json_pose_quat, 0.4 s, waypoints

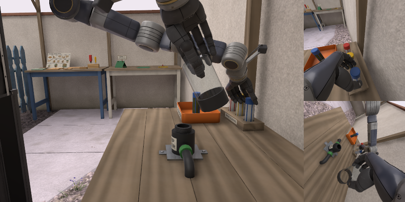R 456 -204 1117, 45 0 -89, 8 100 4, 46, tips 15 18 124, 22 79 125, 5 79 125, -12 73 121, -28 74 109. L 737 214 962, 53 5 -85, 9 -100 0, 50, tips 15 -14 124, 21 -79 125, 4 -79 125, -12 -80 122, -28 -82 109. Base. Camera 371 -661 1156, -1 98 -22, 100 0 -2
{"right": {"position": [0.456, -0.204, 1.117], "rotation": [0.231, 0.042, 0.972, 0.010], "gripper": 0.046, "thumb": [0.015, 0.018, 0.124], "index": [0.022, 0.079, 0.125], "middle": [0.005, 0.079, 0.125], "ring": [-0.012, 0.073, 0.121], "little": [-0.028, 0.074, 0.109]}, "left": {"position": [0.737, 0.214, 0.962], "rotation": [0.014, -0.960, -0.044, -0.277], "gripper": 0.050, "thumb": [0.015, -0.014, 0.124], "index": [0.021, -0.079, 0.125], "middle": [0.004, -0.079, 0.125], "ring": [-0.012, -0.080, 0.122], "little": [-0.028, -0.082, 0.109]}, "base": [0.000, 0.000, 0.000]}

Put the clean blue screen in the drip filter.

{"right": {"gripper": 0.031, "thumb": [0.018, 0.048, 0.116], "index": [0.020, 0.060, 0.122], "middle": [0.006, 0.068, 0.122]}, "left": {"gripper": 0.024, "thumb": [0.015, -0.027, 0.124], "index": [0.021, -0.068, 0.125], "middle": [0.004, -0.068, 0.125], "ring": [-0.012, -0.066, 0.122], "little": [-0.028, -0.070, 0.109]}}
